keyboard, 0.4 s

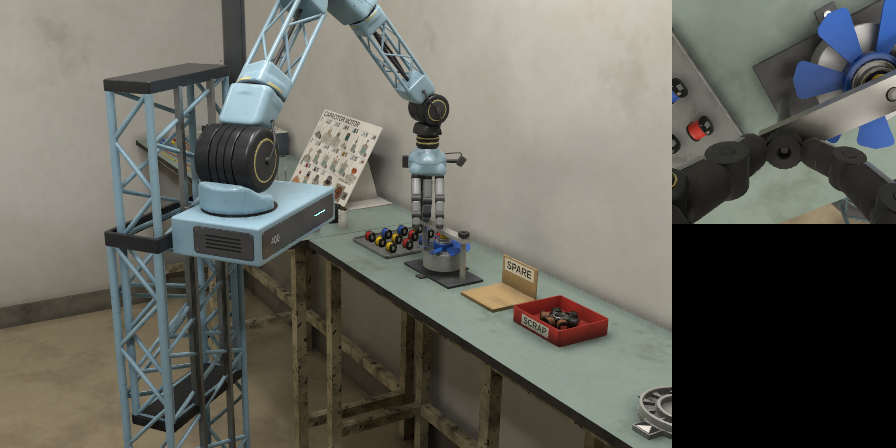R 236 646 2197, 0 100 0, -4 0 -100, 21, tips 0 -23 175, 30 95 176, 0 21 178, -30 94 176. Base. Camera 793, 0 30 96, 100 1 0

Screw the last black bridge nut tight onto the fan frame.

> a1 q1 x15 B 0 0 -0.1
